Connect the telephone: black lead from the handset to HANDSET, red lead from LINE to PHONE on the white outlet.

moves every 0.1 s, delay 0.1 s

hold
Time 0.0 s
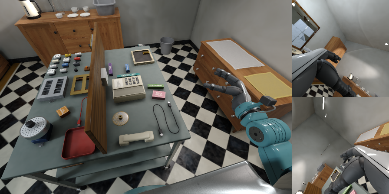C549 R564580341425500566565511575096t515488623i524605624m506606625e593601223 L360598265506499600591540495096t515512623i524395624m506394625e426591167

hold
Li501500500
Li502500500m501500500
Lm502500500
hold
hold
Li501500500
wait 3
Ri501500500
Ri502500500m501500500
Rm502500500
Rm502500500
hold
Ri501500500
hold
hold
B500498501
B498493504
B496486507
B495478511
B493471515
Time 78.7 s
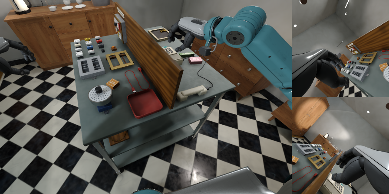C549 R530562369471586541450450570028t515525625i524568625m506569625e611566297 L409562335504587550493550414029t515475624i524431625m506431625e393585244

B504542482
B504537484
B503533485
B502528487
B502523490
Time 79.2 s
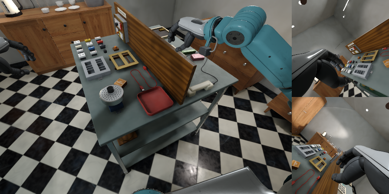C549 R530562369471586541450450570028t515525625i524568625m506569625e611566297 L409562335504587550493550414029t515475624i524431625m506431625e393585244

B502518492
B501514494
B500509497
B500504499
B501503496
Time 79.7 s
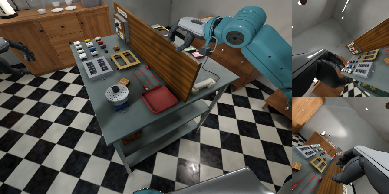C549 R530562369471587541450450570028t515525625i524568625m506569625e611566297 L409562335504587550493550414029t515475624i524431625m506431625e394585244

B502508490
B504516483
B506523477
B507529470
B509534464
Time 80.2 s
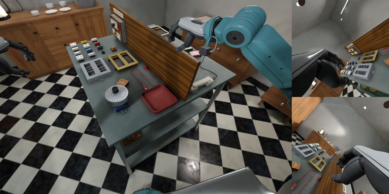C549 R530562369471586541450450570028t515525625i524568625m506569625e611566298 L409561335504587550493550414029t515475624i524431625m506431625e393585244

B511540458
B512545452
B514549447
B515553443
B517557439
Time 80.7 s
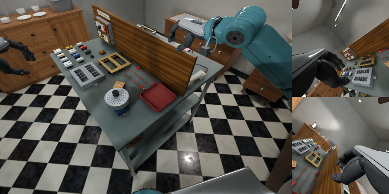C549 R530562369471586541450450570028t515525625i524568625m506569625e611566298 L409561335504587550493550414029t515475624i524431625m506431625e393585244

B518561435
B519564432
B519565430
B520566429
B520567427
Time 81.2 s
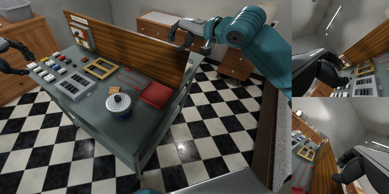C549 R530562369471586541450450570028t515525625i524568625m506569625e611566298 L409561335504587550493550414029t515475624i524431625m506431625e393585244

B520568427
B520568427
B520567428
B520566430
B519563432
